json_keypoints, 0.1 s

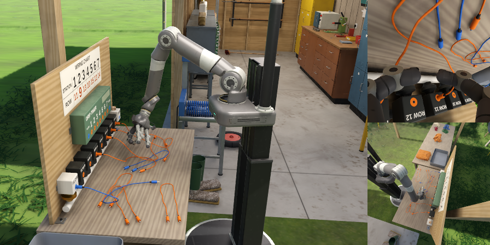R 574 -140 109, 42 47 -78, -43 86 28, 22, tips 0 -24 158, 30 125 157, 0 22 160, -30 125 157. Base. Camera 589 1739 1005, -15 -91 -38, -99 15 3
{"arm": {"points": [523.6, -196.0, 202.3, 583.0, -158.0, 103.0, 564.8, -122.0, 114.8], "thumb": [0.0, -23.8, 157.7], "index": [30.3, 124.8, 156.6], "middle": [0.0, 21.5, 159.7], "ring": [-30.3, 124.6, 157.0]}, "base": [0.0, 0.0, 0.000]}

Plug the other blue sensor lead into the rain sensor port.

{"arm": {"points": [527.0, -166.7, 188.8, 586.1, -128.2, 89.5, 562.8, -94.3, 97.7], "thumb": [0.0, -24.2, 157.9], "index": [30.3, 124.9, 156.5], "middle": [0.0, 21.7, 159.6], "ring": [-30.3, 124.5, 157.1]}, "base": [0.2, 0.0, 0.000]}
